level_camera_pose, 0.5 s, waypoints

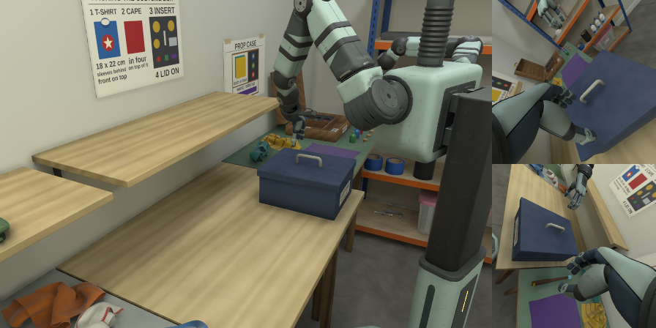R 453 381 1481, 0 100 0, -97 0 -24, 27, tips 13 19 104, 20 59 105, 6 59 105, -8 33 55. L 174 430 1232, -2 100 0, -40 0 -92, 65, tips 13 0 105, 18 -78 105, 3 -78 105, -11 -79 102. Base. Camera 693, 0 39 92, 100 0 0
R613595620500600500403500476027t500500500i500500500m500500500r500500500 L544607558498600500460500408065t500500500i500500500m500500500r500500500 B500500500

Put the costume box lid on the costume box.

L530605542500600500474500404065
